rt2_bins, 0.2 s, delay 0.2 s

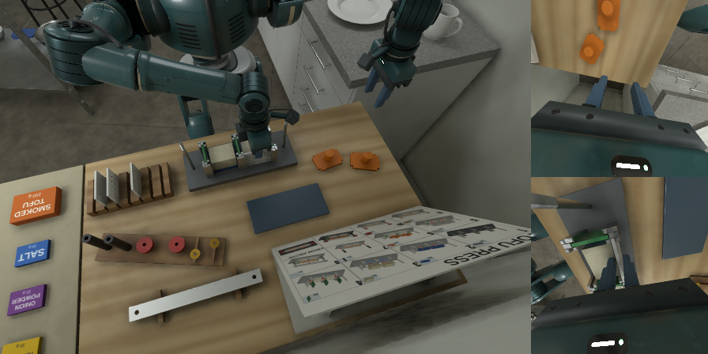R 428 34 87, 0 0 -100, 100 0 0, 14. L 410 350 181, 0 1 -100, -100 0 0, 42. Base. Camera 794 -44 669, -44 12 -89, 28 96 -1

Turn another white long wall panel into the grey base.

0 126 107 162 128 128 154 216 128 128 128 128 128 128 157 128 128 128
